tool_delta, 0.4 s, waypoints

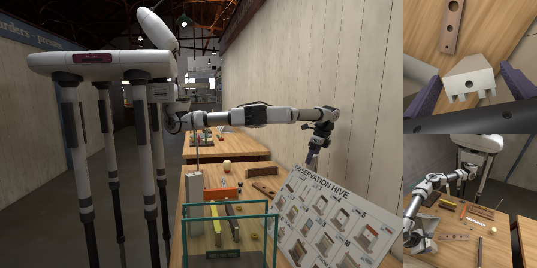R 514 319 943, -18 97 17, 70 0 72, 86. Base. Camera 560, -1 19 98, 100 3 0

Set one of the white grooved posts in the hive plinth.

R498500508500500500500
